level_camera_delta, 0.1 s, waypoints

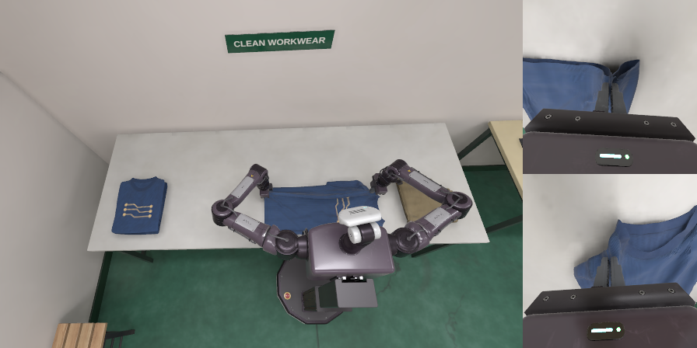R 573 1482 601, -12 99 0, 1 0 -100, 3. L -32 1483 593, 12 99 0, -2 0 100, 4. Base. Camera 1554, -4 90 44, 100 4 0

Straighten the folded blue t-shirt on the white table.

R503460472499500511497 L498459473500501490496 B500500500
